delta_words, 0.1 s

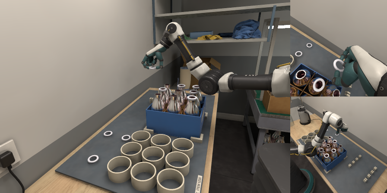R 30 202 917, -6 99 -16, -95 -1 32, 20, tips 16 23 106, 17 72 107, 6 43 72, -10 41 64, -21 40 58. Base. Camera 1409, -2 36 93, 100 5 0

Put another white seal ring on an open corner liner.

R right 13 down 22 near 50 ccw 6 close 1t500500500i500500500m500500500r500500500l500500500 B500500500
